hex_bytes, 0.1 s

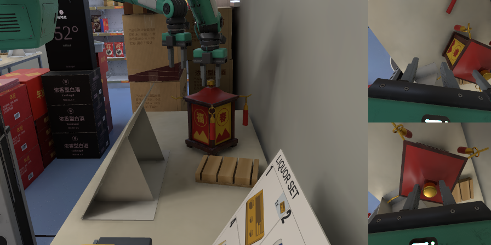R 85 279 1149, 1 100 -1, 92 -1 -39, 41. L -34 232 1274, 0 100 -1, 80 -1 -60, 48. Base. Camera 528, -1 35 94, 100 4 0

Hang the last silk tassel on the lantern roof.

7F6808800800800800FFF800800800800800800910800800800
